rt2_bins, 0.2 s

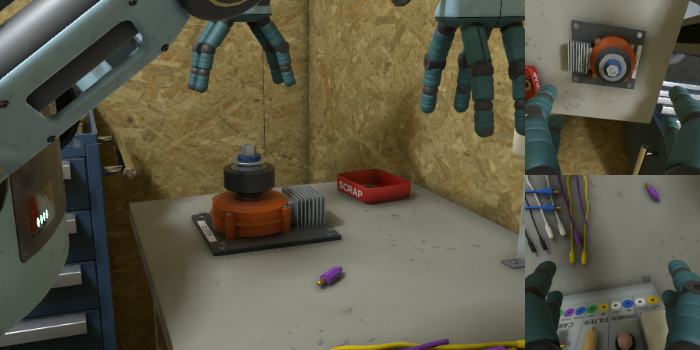R 545 -62 217, 0 0 -100, 0 100 0, 112, tips 19 -66 131, 19 66 131, -19 66 131, -19 -66 131. L 345 239 222, 0 0 -100, -95 -30 0, 112, tips 19 66 131, 19 -65 131, -19 -65 132, -19 65 131. Base. Camera 279 -624 313, 10 96 -26, 99 -11 -2

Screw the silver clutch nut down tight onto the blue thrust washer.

0 128 128 128 128 128 128 0 128 128 128 128 128 128 128 128 128 128 128 128 128 128 129 128 128 128 0 128 128 128 128 128 128 128 128 128 128 128 128 128 128 128
